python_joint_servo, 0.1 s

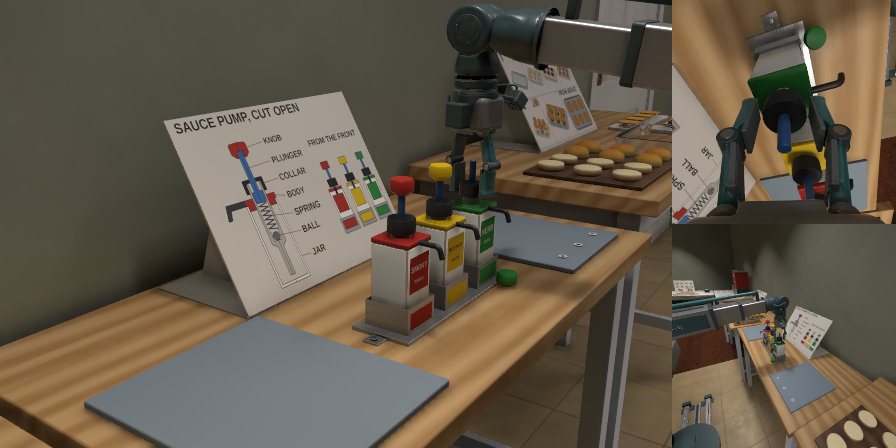R joints -1 97 96 96 0 -97 -74, 696 13 158, -1 0 -100, -97 26 1, 46. Torso joints 639. Base. Camera 225 993 425, 57 -77 -29, -80 -59 -1
arm.servo_j([-0.021, 1.687, 0.096, 0.096, -0.001, -1.698, -1.288])
arm.gripper.move(0.046)
torso.move(0.639)
base.move(0.000, 0.000, 0.000)

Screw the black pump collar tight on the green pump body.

arm.servo_j([-0.019, 1.687, 0.096, 0.096, 0.005, -1.697, -1.870])
